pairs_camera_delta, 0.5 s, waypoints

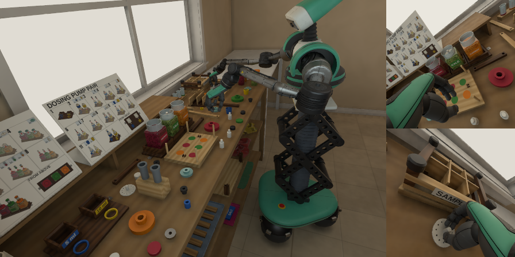R 178 -371 1959, 10 87 49, -73 -26 63, 11, tips 15 33 125, 24 60 125, 7 60 125, -10 41 66, -21 39 60. L 111 -96 1110, 11 86 49, 96 4 -28, 16, tips 15 -31 125, 24 -62 125, 6 -62 126, -10 -40 66, -21 -39 59. Base. Camera 670, -10 -87 -48

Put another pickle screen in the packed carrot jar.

R: position x=+0 y=+0 z=+0 rotation rx=+0.1 ry=+0.0 rz=+0.0 grip=-11 thumb thumb_x=+0 thumb_y=+7 thumb_z=-1 index index_x=-1 index_y=-6 index_z=-1 middle middle_x=-1 middle_y=-5 middle_z=+0 ring ring_x=+0 ring_y=+0 ring_z=+0 little little_x=+0 little_y=+0 little_z=+0 | L: position x=+0 y=+0 z=+0 grip=+1 thumb thumb_x=+0 thumb_y=+0 thumb_z=+0 index index_x=+0 index_y=+0 index_z=+0 middle middle_x=+0 middle_y=-1 middle_z=+0 ring ring_x=+0 ring_y=+0 ring_z=+0 little little_x=+0 little_y=+0 little_z=+0 | base forward=+0 left=+0 turn_left=+0.0
